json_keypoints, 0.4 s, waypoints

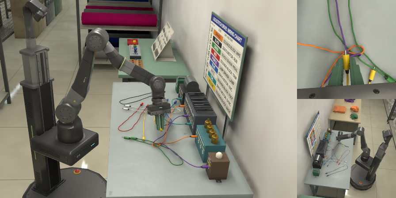R 571 101 93, 23 -19 -95, -63 -78 0, 11. Base. Camera 1137 -1179 921, -40 81 -43, 88 47 5
{"arm": {"points": [543.0, 123.8, 207.7, 581.0, 113.3, 93.3, 561.2, 89.0, 93.2]}, "base": [0.0, 0.0, 0.000]}

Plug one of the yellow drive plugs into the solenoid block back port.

{"arm": {"points": [611.8, 88.6, 214.6, 647.6, 96.8, 100.0, 646.5, 76.5, 100.0]}, "base": [0.2, 0.1, 0.000]}
